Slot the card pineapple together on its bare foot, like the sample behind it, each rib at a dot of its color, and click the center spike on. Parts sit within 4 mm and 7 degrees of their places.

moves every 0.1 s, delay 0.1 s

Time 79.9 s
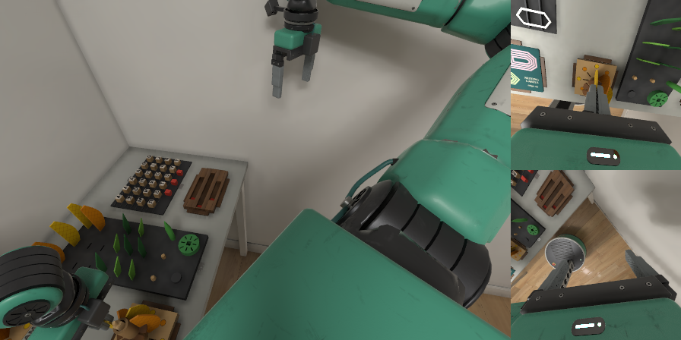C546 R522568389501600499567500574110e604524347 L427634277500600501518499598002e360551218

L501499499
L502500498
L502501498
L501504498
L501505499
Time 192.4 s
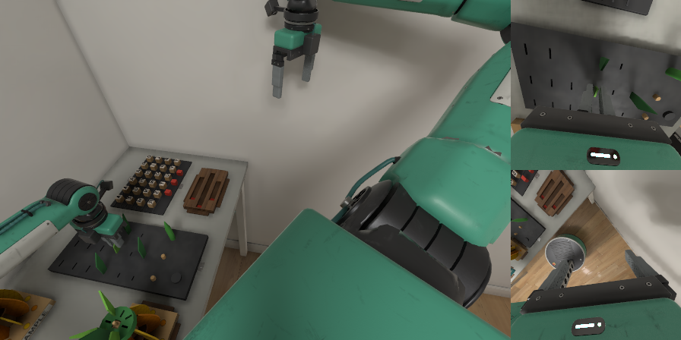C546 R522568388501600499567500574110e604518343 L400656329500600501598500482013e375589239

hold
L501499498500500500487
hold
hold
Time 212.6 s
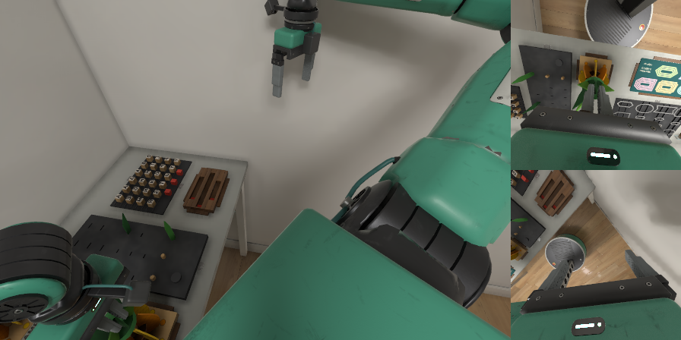C546 R522568389501600499567500574110e603517344 L442615274501600500479500402008e363569226

L499471501
L496467506500499500500
L488472521500493500500
L479482536500485500500
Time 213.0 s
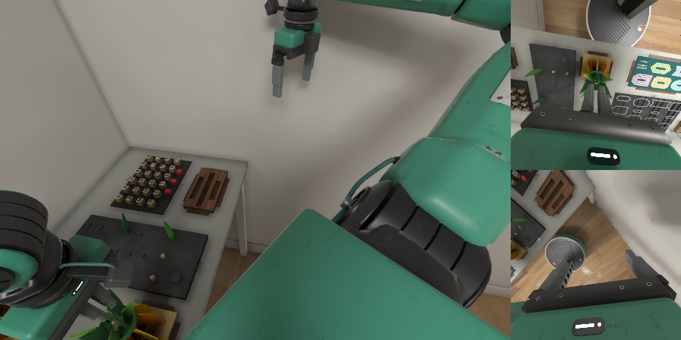C546 R522568389501600499567500574110e603518344 L441602277501600500481500402008e363562227

L473495546500477500500
L471506551501471500505
L472514551500466500500e507503514
L471518550500462500500
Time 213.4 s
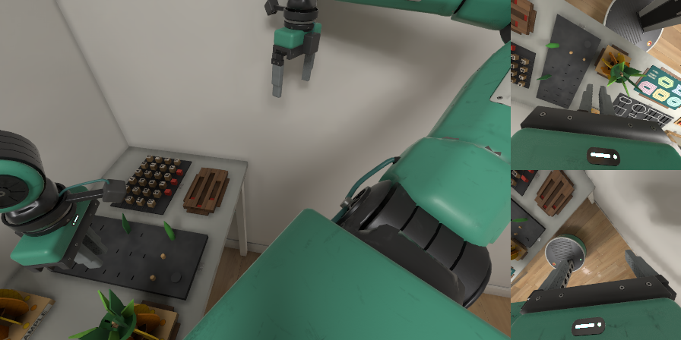C546 R522568389501600499567500574110e604518344 L429602298501600500519499402013e365560230

L472521549501460501500
L472525548501459501500
L473528547501460501500
L474531546501462501500
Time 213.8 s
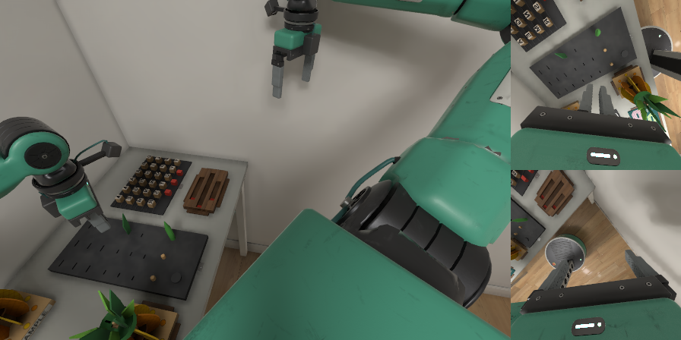C546 R522568389501600499567500574110e604518344 L416612319502600500571499430013e369564238

L475536543501465501500e518514525
L477538540501469501500
L481540533501476501500
L486539524501484501500
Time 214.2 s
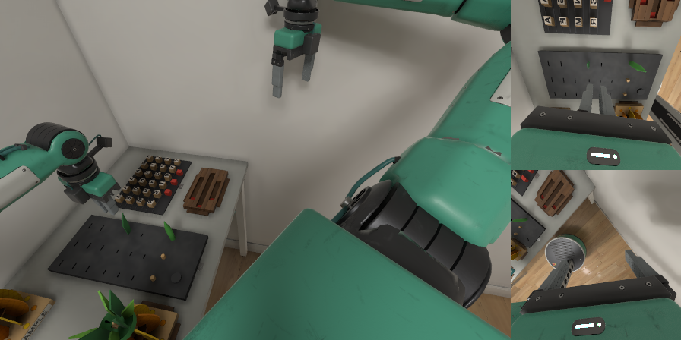C546 R522568388501600499567500574110e604518343 L407625336501600500595499468013e376570248

L492531513501492501500
L497520505
L500509500
hold
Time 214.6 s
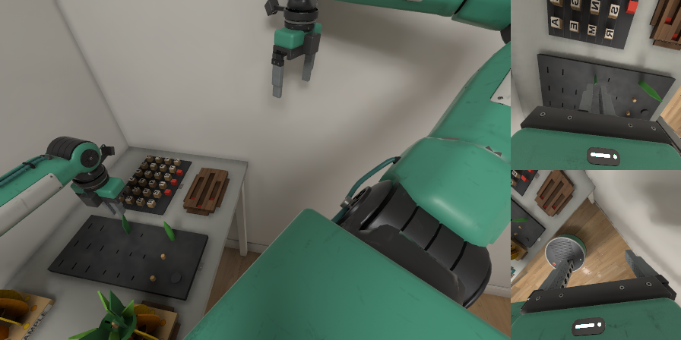C546 R522568388501600499567500574110e604518343 L403638344500600501598500482013e381577252

L500500499
L500500499
L500501499
L500507498
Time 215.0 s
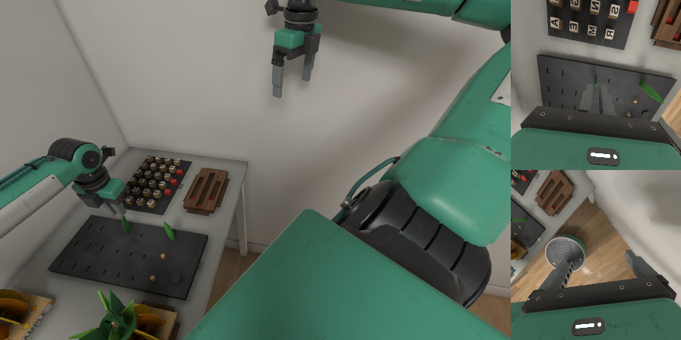C546 R522568388501600499567500574110e604518343 L403639344500600501598500482013e381578252

L501514498
L501518498
L500518499
L500514499
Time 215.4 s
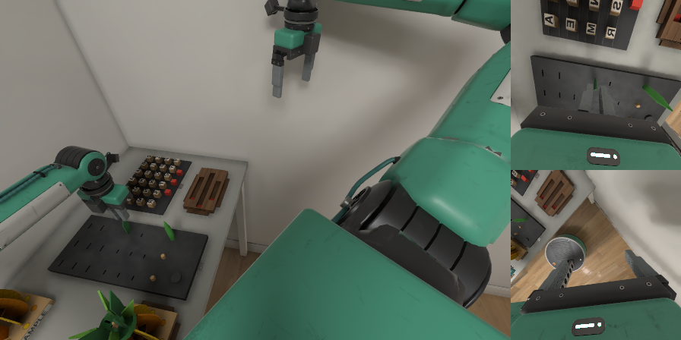C546 R522568388501600499567500574110e604518343 L403646344500600501598500482013e382581252

L500508498
L500502498
hold
L500499499500500500487
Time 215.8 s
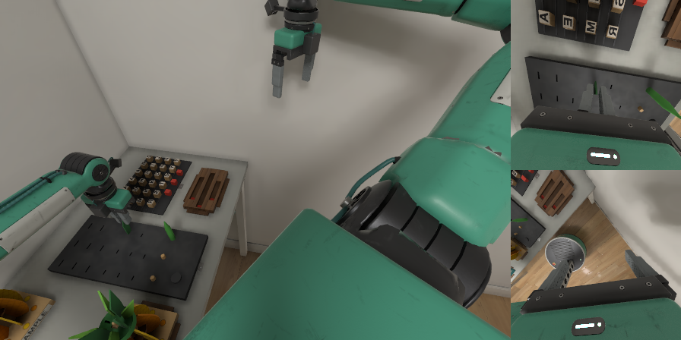C546 R522568388501600499567500574110e604518343 L403649344500600501598500482013e383583252

hold
hold
hold
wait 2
L500489498e500493503
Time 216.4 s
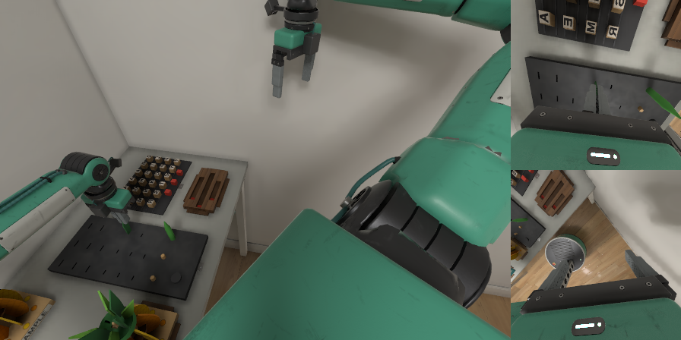C546 R522568388501600499567500574110e604518343 L403649344500600501598500482002e383583253

L501478497500499500500e497486501
L503463491500497500500
L505452483500493500500
L509446473500484500500
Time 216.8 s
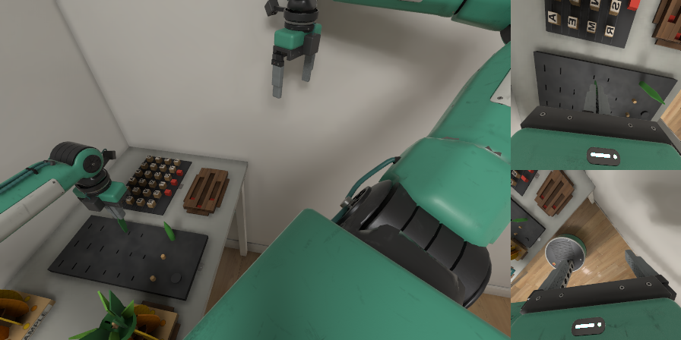C546 R522568388501600499567500574110e604518343 L404638341500600501599500486002e381578251

L512446464500476499500e480478479
L515449458500470499500e480479476
L516452455499466499500e483480478
L517455453499463499500
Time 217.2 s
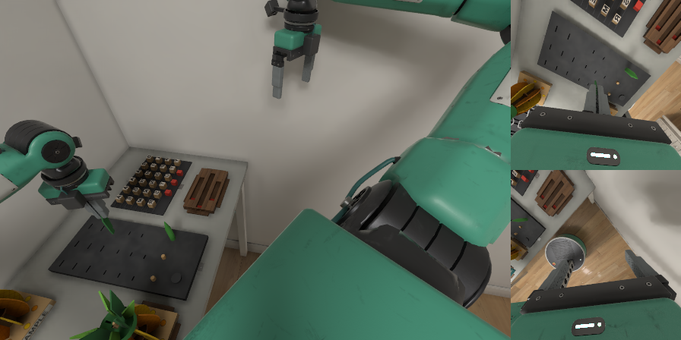C546 R522569388501600499567500574110e604518344 L409616326500600502597500524002e372569242

L518458450499461500500
L519462447499461500500
L520466444500462499500e488474474
L521475441500464499500e487469469
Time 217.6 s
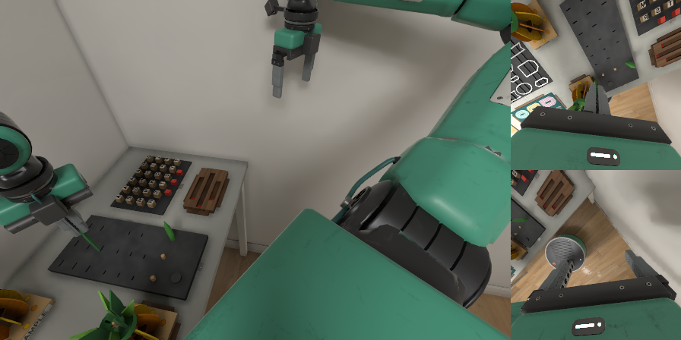C546 R522568389501600499567500574110e604518343 L416600308499600502574500568002e365561231

L521486440499467499500e489478470
L519507447499472499500
L515526458499478499500
R500499499 L509536474499486499500
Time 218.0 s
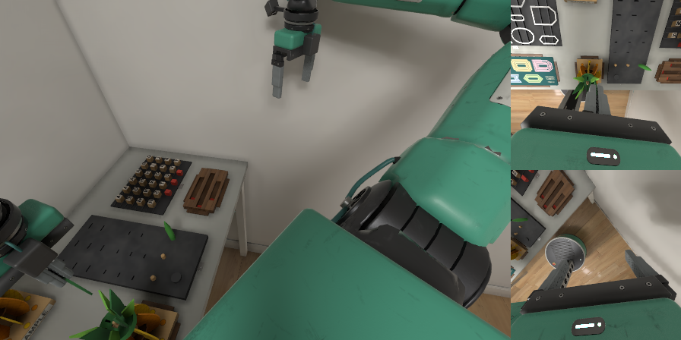C546 R522568389501600499567500574110e603518344 L426597282498600502529498596002e360553218

L504536487
L502526495500499500500
L501514498
L500505499
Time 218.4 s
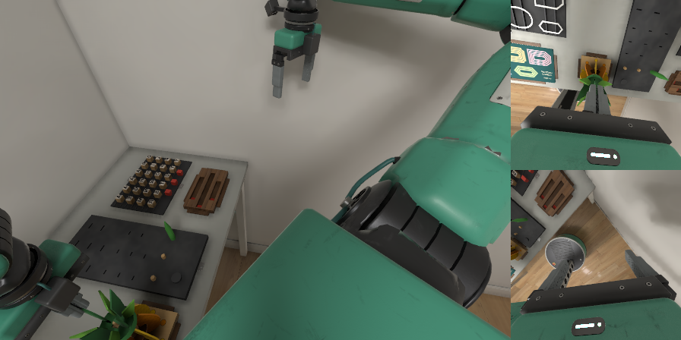C546 R522568389501600499567500574110e604518344 L428610277499600501521499598002e359561215

L500501498500500500500
hold
hold
hold
L501500499
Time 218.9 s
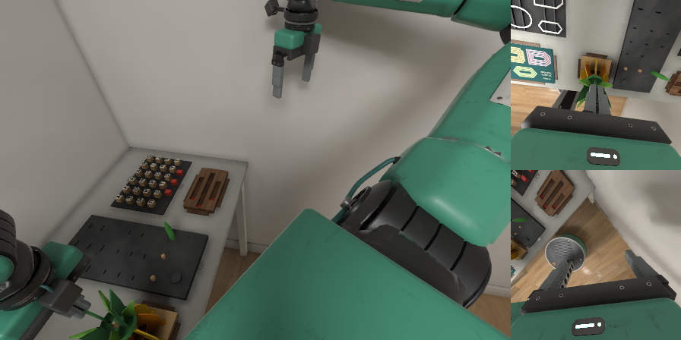C546 R522568389501600499567500574110e604518344 L427611277499600501521499598002e359562215

L501502499
L501504499
L500505498
L500505498
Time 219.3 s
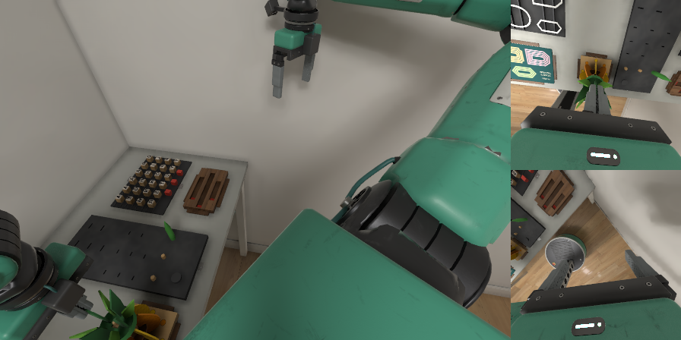C546 R522568389501600499567500574110e604518344 L428612277499600501521499598002e359562215

L500505498
L500505499
L500505499
L500506499
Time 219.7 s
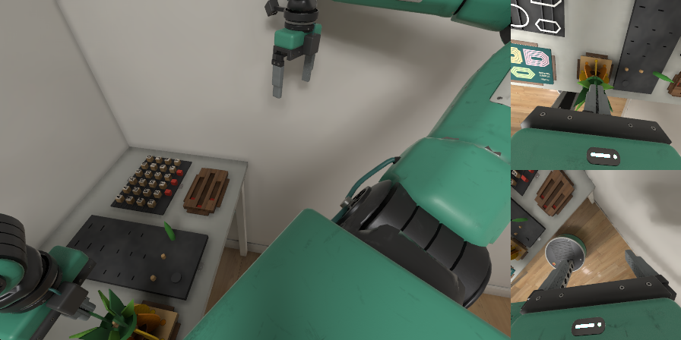C546 R522568389501600499567500574110e604518344 L428614277499600501521499598002e359564215

hold
hold
hold
L500500498500500500509
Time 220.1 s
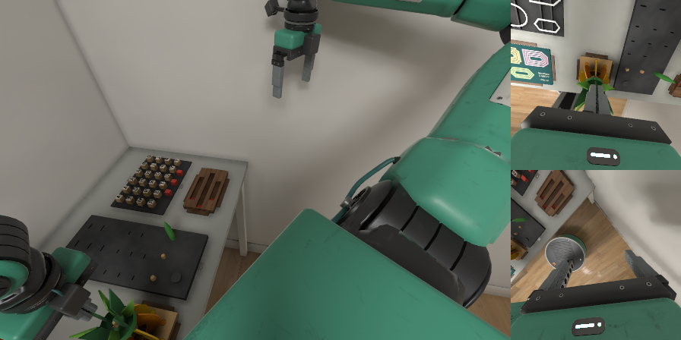C546 R522568389501600499567500574110e604518344 L428616277499600501521499598002e359565215

L500500498500500500510
L500500499500500500507
L500499499
hold
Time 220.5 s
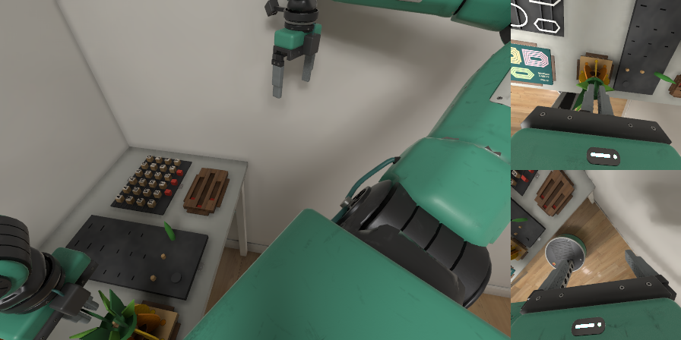C546 R522568389501600499567500574110e604518344 L428616277499600501521500598008e359565215

hold
hold
L500489498
L500479499
L501470502
